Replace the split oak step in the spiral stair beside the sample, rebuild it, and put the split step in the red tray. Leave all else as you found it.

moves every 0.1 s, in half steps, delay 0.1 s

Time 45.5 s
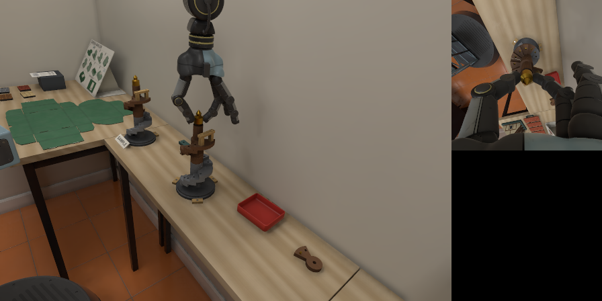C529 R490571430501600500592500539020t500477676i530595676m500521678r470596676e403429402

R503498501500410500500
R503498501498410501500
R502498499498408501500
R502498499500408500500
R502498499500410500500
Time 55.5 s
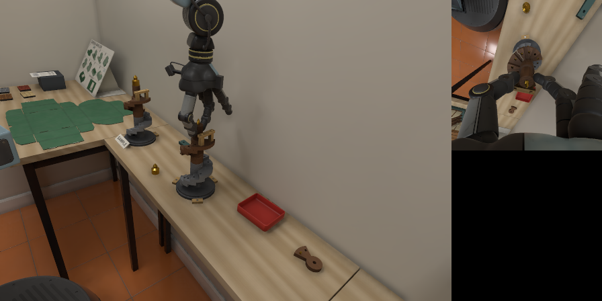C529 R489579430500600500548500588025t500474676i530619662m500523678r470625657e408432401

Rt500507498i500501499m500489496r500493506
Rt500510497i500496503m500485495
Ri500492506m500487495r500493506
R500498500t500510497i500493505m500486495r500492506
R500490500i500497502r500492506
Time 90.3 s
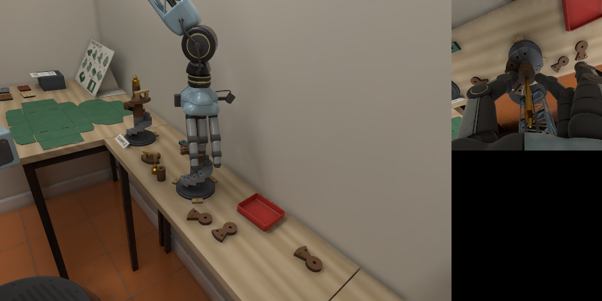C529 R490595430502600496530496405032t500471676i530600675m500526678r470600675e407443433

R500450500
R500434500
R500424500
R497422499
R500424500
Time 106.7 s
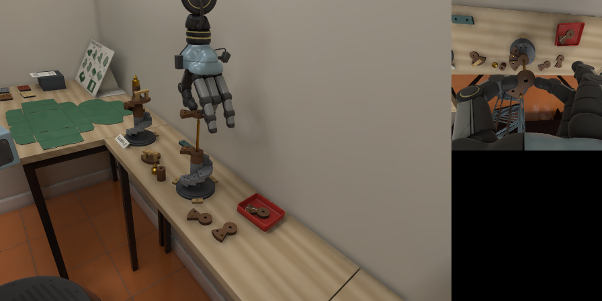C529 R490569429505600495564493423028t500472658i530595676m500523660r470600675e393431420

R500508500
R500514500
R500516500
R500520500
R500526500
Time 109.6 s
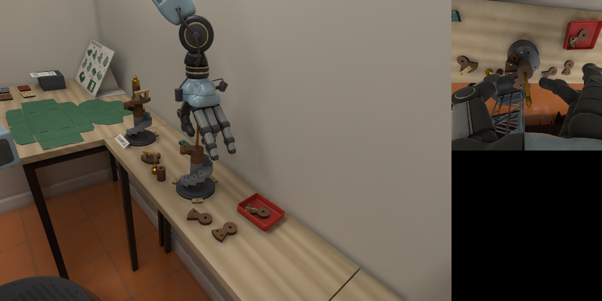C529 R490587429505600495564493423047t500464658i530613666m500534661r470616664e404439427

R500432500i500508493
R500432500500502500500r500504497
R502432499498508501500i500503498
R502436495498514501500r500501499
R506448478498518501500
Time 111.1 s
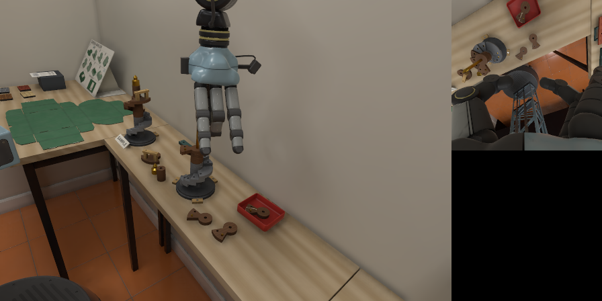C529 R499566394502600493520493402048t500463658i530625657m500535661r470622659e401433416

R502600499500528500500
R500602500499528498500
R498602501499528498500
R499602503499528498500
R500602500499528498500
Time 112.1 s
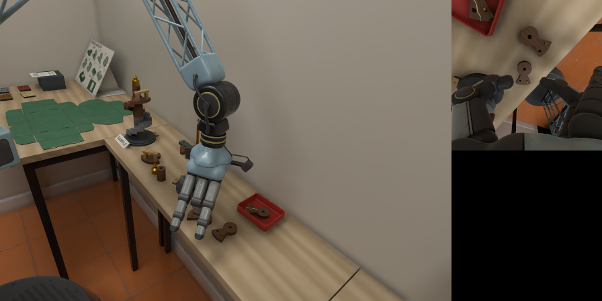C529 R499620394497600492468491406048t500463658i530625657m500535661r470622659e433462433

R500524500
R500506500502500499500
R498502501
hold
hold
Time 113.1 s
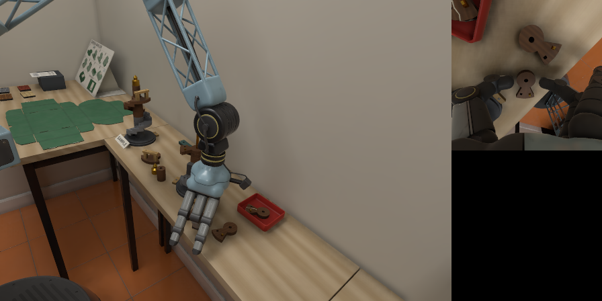C529 R500631394497600492466491406044t500465658i530625657m500532661r470621660e440470433

Rt500503500m500495500
Rt500506500m500494500
hold
Rm500494500
Rt500503500m500494500
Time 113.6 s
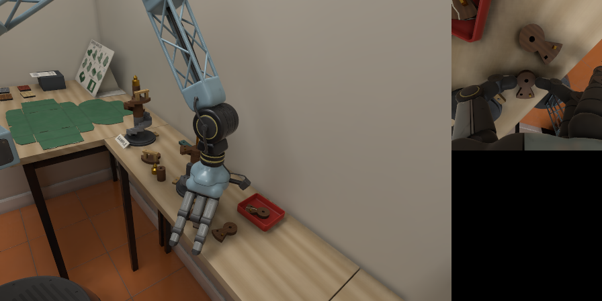C529 R500631394497600492466491406030t500471658i530625657m500525661r470621661e440470433

Rt500499499m500497498
Rt500501498i500497503m500495497r500501499
R500502500i500495504r500499500
Rt500504499i500494505m500494498r500498501
Rt500505499i500494505r500498501
Ri500492506m500493498r500499500
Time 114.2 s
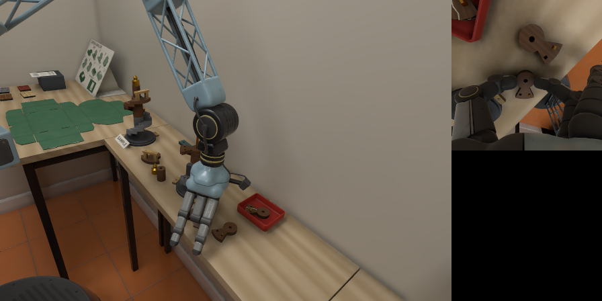C529 R500631394497600492466491406029t500470657i530620661m500523660r470616664e440470433

R500500500t500506498i500492506m500492497r500501500
R500492500i500493505m500491497r500501499
R500482500t500507498i500493505m500490496r500501499
R499466498t500507497i500493504m500489495r500497502
R498448501499496498500t500508497i500494504m500488494r500493504
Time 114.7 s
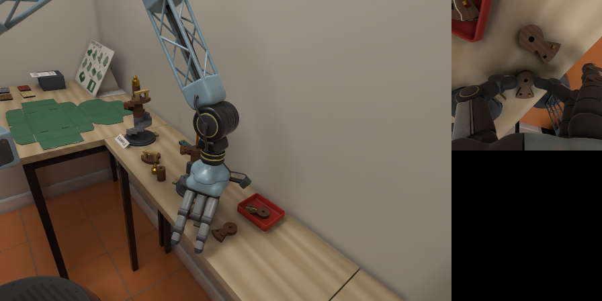C529 R500629394497600492466491406028t500471658i530610668m500523661r470612667e439469433

R498426501499484498500i500495503r500493505
R500408500500472500500i500494503r500493504
R499402498501464502500i500496502r500494503
R499402498500462500500i500497502r500498501
R497402504500464500500i500496502r500497502
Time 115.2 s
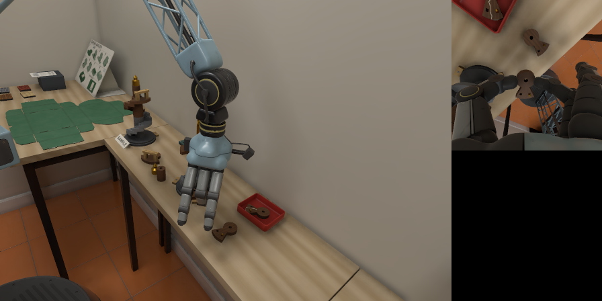C529 R500609394499600492484492402028t500471658i530601674m500523661r470603673e427455429

R498400508498464501500i500497501r500496502
R494404519499462503500i500499500r500497501
R489410534499462503500i500499500
R484420550501464502500i500497501r500498501
R482432567500464500500r500496502
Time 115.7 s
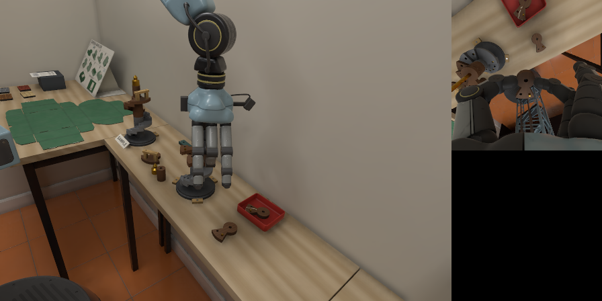C529 R498583398502600492519492402028t500471658i530598675m500523661r470599674e410439422

R479446578498464501500
R476458586499462503500
R476470590501464502500
R476480586501466502500
R481496565501472502500
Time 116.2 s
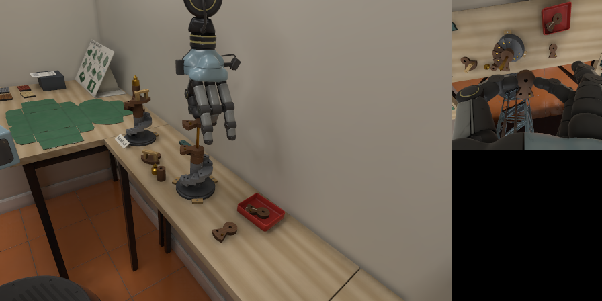C529 R493569419505600493551492414028t500471658i530595676m500523661r470596676e395432419

R488510541500482500500
R496510518502492499500
hold
hold
R500500500501500502500
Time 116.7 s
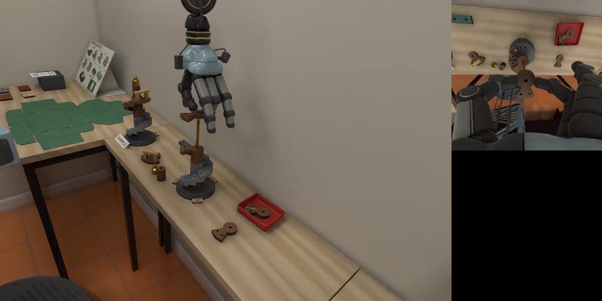C529 R490569429506600494563492423028t500471658i530595676m500523661r470596676e393431420

hold
hold
R499504498
R499508498
R500512500
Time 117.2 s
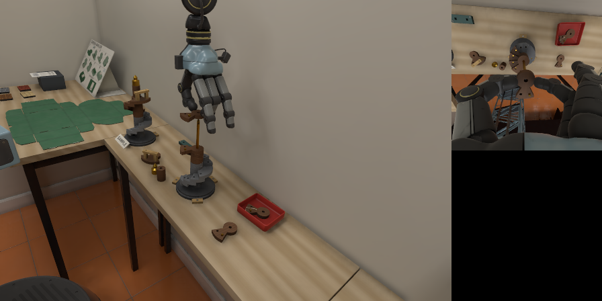C529 R490569429505600495563493423028t500471658i530595676m500523661r470596676e394432420

R500514500
R500520500
R500526500
R500538500
R500548500
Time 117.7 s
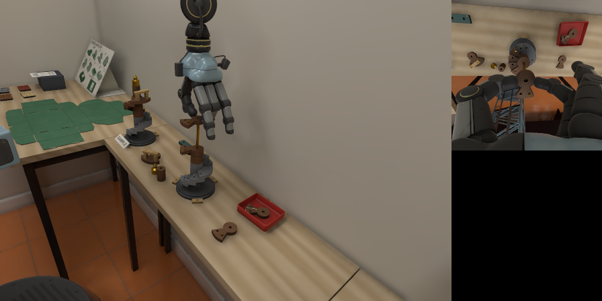C529 R490574429505600495563493423028t500471658i530595676m500523661r470596676e396433422

R500554500
R499554498
R499554498
R500550500
R500536500
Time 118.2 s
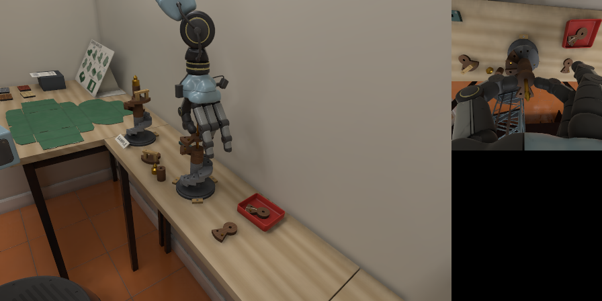C529 R490588429505600494563493423028t500471658i530595676m500523660r470596676e403439427

R500520500
R500512500
R500510500
hold
hold
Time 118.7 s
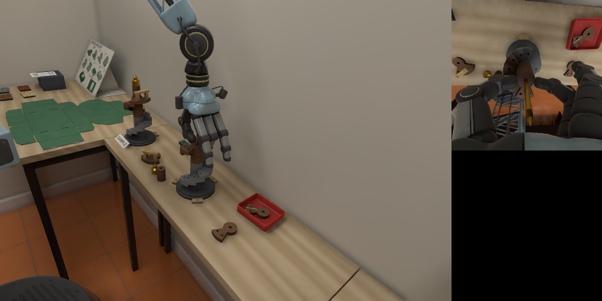C529 R490595429505600494563493423028t500471658i530595676m500523660r470596676e407441429

hold
Rt500504499m500494498
R500500500t500500501m500499500
Rt500499500m500501500
hold
R500498500t500498500m500502500
R500496500t500498500m500502500
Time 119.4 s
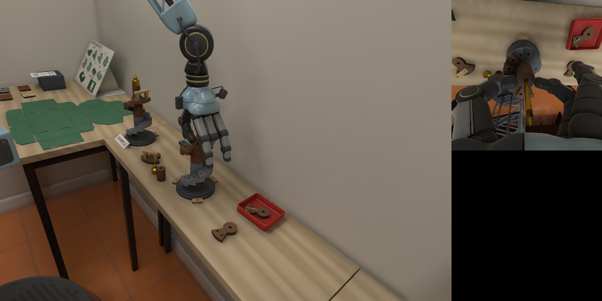C529 R490595429505600494563493423030t500471658i530595676m500524660r470596676e407441429

R500484500t500494500i500502499m500506500r500502499
R500470500t500492500i500515492m500509500r500515492
R499448498i500520489m500509500r500517490
R499430498t500497500i500520488r500516490
R500418500i500516489r500514490
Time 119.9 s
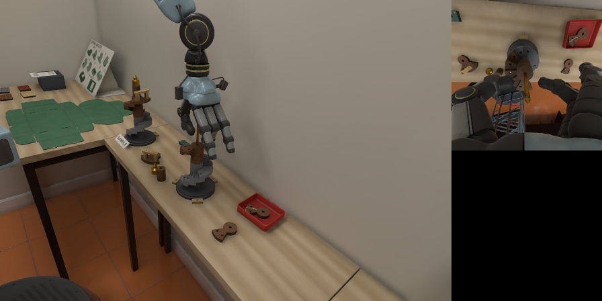C529 R490586429505600495563493423046t500463658i530610668m500533661r470609669e403438427

R501420497i500510492r500513490
R507434487i500507494
R515450474498500501500r500505495
R532472451i500502498
R544492430r500502498
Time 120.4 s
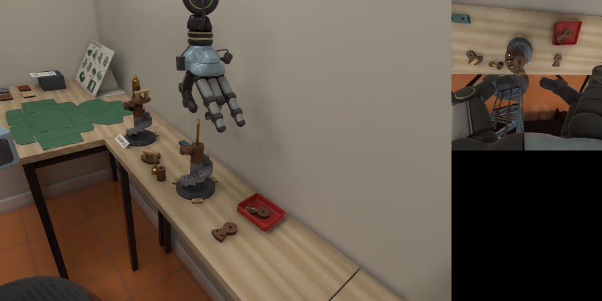C529 R492568425506600494564492423048t500463658i530624658m500535661r470623658e394432419

R552510419
R553522417
R552532419499500498500
R549542423
R543556433
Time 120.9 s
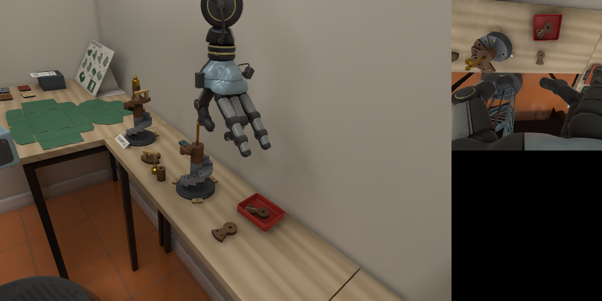C529 R504572406505600494564492423048t500463658i530624657m500535661r470625656e407435416

R536570441
R531582453
R525590462
R517596473
R514598479
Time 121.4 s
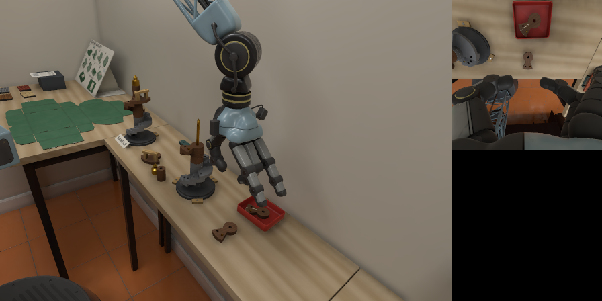C529 R514594389505600494564492423048t500463658i530624657m500535661r470625656e426446414

R508600486
R504600491
R503590496
R502576499
R500550500
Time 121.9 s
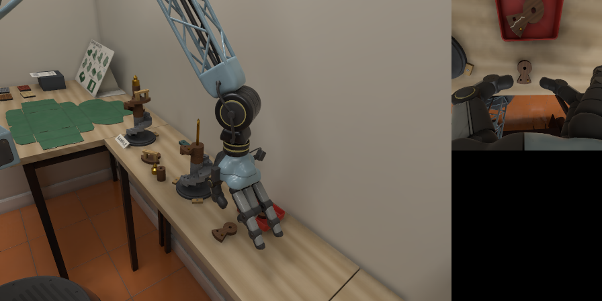C529 R517620386505600494564492423048t500463658i530624657m500535661r470625656e442460413

R498524501
R499506503499500498500
hold
R500500500
hold
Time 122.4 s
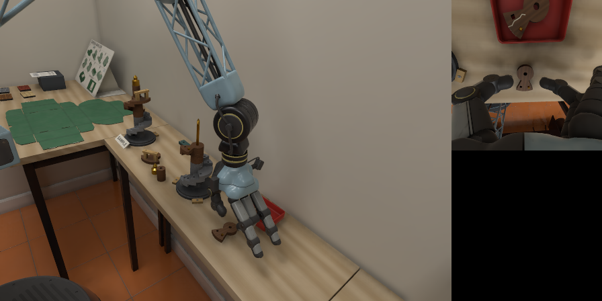C529 R517625386505600493563491423048t500463658i530624657m500535661r470625656e445464413

R500502500
R501520502
R501536502502500499500t500501500m500499500
R501532502t500504500m500495500
R502516499
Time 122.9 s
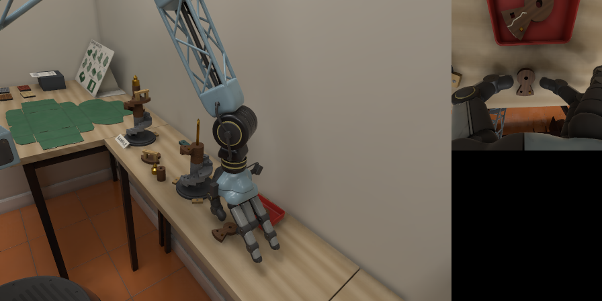C529 R517630386506600494563491423047t500464658i530624657m500534661r470625656e448466413

R501504502
Rt500503500m500495500
Rt500506500m500494500
hold
Rt500505500m500494500
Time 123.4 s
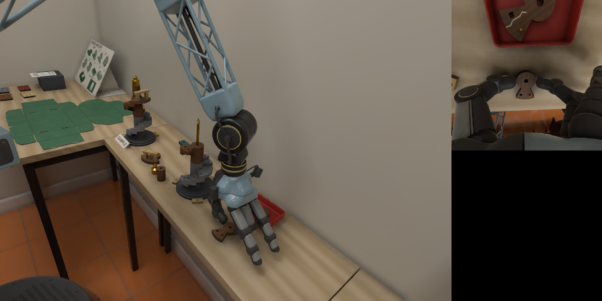C529 R517631387506600494563491423034t500469658i530624657m500526661r470625656e449468412

Rm500494500
Rt500499499m500497499r500499501
Rt500501498i500496504m500495497r500495504
Ri500493506m500496497r500494505
Rt500504499i500493506m500495498r500493506
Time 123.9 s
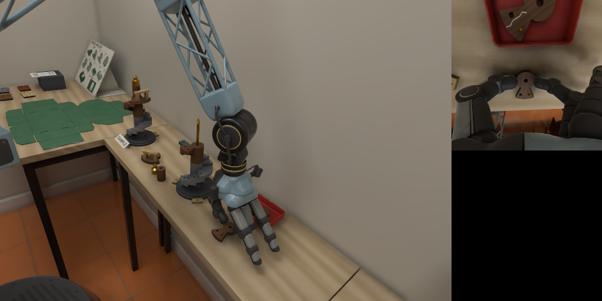C529 R517631387506600494563491423029t500471658i530623658m500523660r470623658e449467412

Rt500505499m500494498r500494505
Ri500494504m500493498r500493505
Rt500505498i500494505m500492497r500492506
R499490498t500506498i500493505m500491496r500492505
R499476498i500493505m500490496r500492505
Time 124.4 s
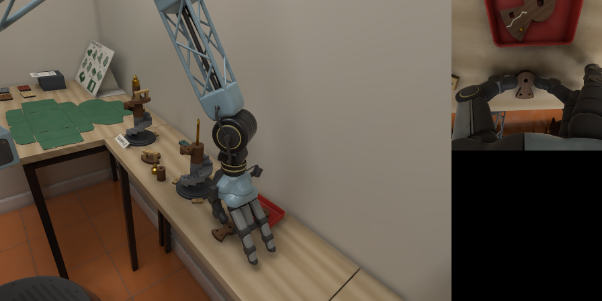C529 R517631387506600494563491423029t500471658i530614665m500523660r470613666e449467412

R500454500t500507497i500498502m500489495r500492505
R499438503500498500500i500502499m500488495r500492505
R493422508500488500500t500508497i500504497r500492504
R486410517500476500500i500501499r500493504
R477410533500468500500r500494503
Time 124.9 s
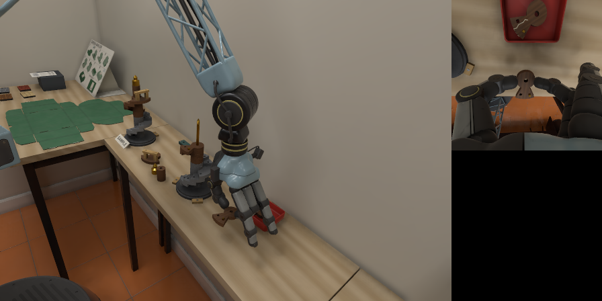C529 R516615388507600494568491427028t500471658i530609670m500523661r470600674e441459412

R470416546501466502500i500496502r500496502
R465422553501466502500i500495503m500487494r500497501
R463424557501468502500
R460428560501468502500i500495503
R461430562501468502500
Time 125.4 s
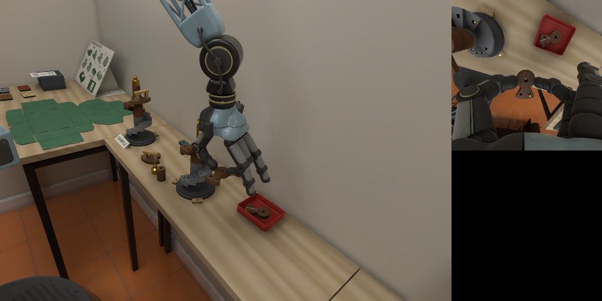C529 R507593401508600498587492452028t500472658i530604672m500523661r470595676e423442410

R461430562499478503500
R459430563499488503500
R459432566
R459436563
R460448560
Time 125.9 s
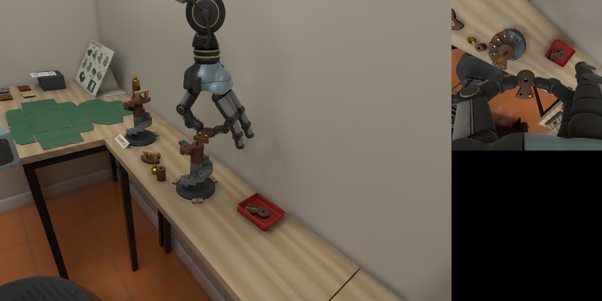C529 R498576417508600499593492465028t500472658i530601674m500523661r470595676e404432409

R464462556
R476486540
R486506521
R496512509
hold
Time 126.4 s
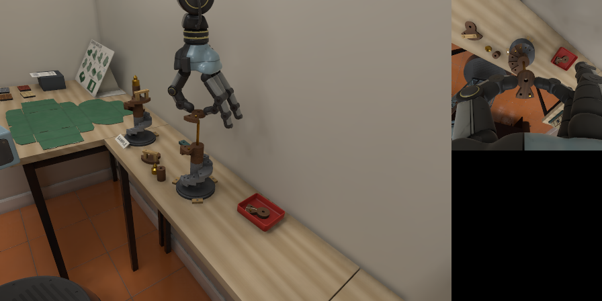C529 R490569429508600499593492465028t500472658i530601674m500523661r470595676e395428410

hold
hold
R500502500
R500506500502498499500
R500512500e500502509
R500514500e502504512
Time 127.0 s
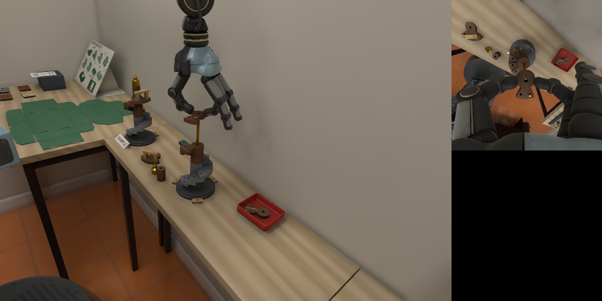C529 R490570430508600500593492465028t500472658i530601674m500523661r470595676e395429410

R499520503e506506511
R500526500e512508509
R499542498e522514515
R500560500e532520521
R500570500e538524523
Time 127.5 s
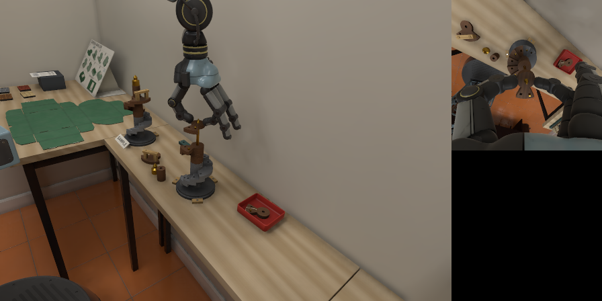C529 R490579430508600500594492465028t500472658i530601674m500523661r470595676e399431414

R500566500e537524521
R500544500e524516514
R500522500e513508507
R498510501e505504502
R500510500e505502502
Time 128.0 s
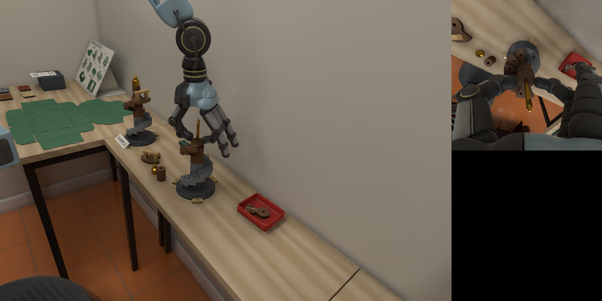C529 R490591430508600500594492465028t500472658i530601674m500523661r470595676e406436419

Re503502501
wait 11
Rt500505498m500491495
R500500500t500501500m500497499
Rt500499500m500501500
hold
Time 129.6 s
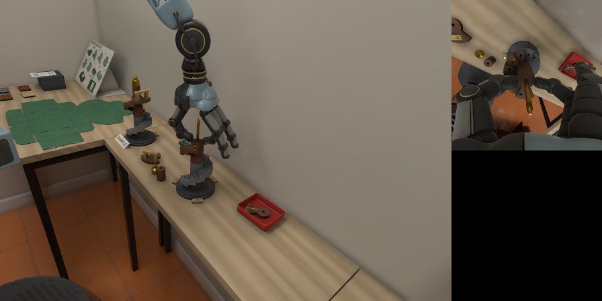C529 R490592430508600500593492465028t500472658i530601674m500523661r470595676e407437419

R500500500t500498500m500502500
R500496500t500498500m500502500
R500486500t500496500m500504500
R499474498t500493500i500510494m500508500r500512494
R497456499t500492502i500514491m500509499r500520489
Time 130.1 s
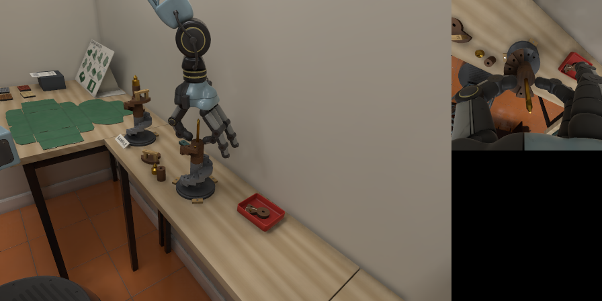C529 R490591430508600500594492465032t500470658i530601674m500525661r470595676e406436418

R498438501t500495501i500518488r500520488
R500428500t500498500i500515489r500517488
R498428501i500510492r500512491
R488438511498502501500i500506495r500508493
R474448523i500503497r500504496
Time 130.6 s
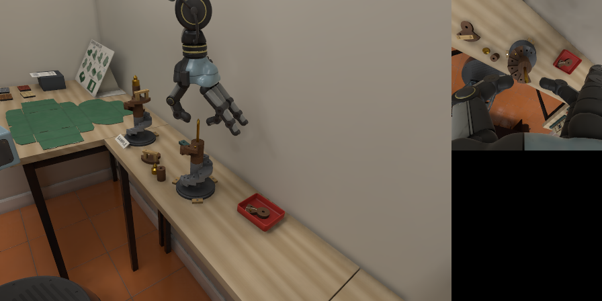C529 R490574430509600500593492465047t500464658i530621660m500534660r470620661e397430413

R452464546497502499500r500501499
R433480561r500505496
R423494572498502501500i500501499r500505496
R423504572498504501500
R425516571
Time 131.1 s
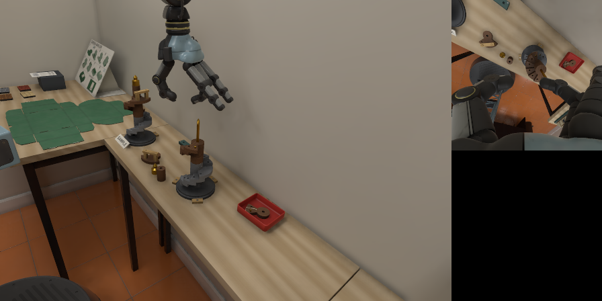C529 R476566443509600498593491463047t500464658i530624657m500534660r470624658e384426411

R426526570500502500500
R434542563500502500500
R439560556500502500500
R449576548500502500500
R459586538500502500500
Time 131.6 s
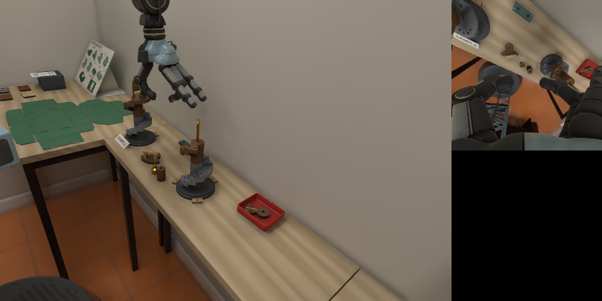C529 R457575460510599497592490461047t500464658i530624657m500534660r470623658e379427418

R471596530500504500500
R478600523
R484604516500502500500
R489602508502502499500
R494594506502502499500
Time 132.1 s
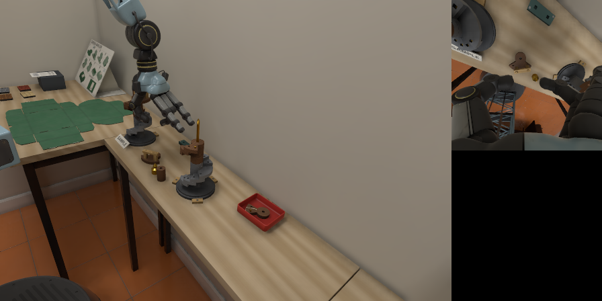C529 R449601468509599495590489459047t500464658i530624657m500534660r470623658e385437438

R499580503502502499500
R500552500
R500526500
hold
hold
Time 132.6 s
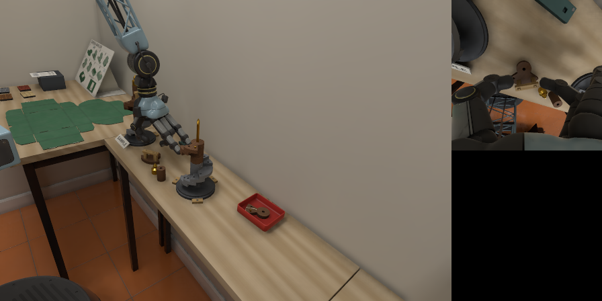C529 R449619469510599495590489457047t500464658i530624657m500534660r470623658e393447448

hold
hold
R501528502
R501556502
R501556502
R500538500t500501500m500498500
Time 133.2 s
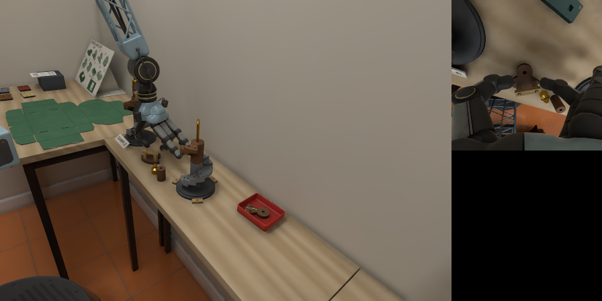C529 R449625469510599495590489458047t500464658i530624657m500534660r470623658e397451451

R497520499t500504500m500495500
R500512500
R500506500m500495500
Rt500504499m500495500
Rt500506499m500495500
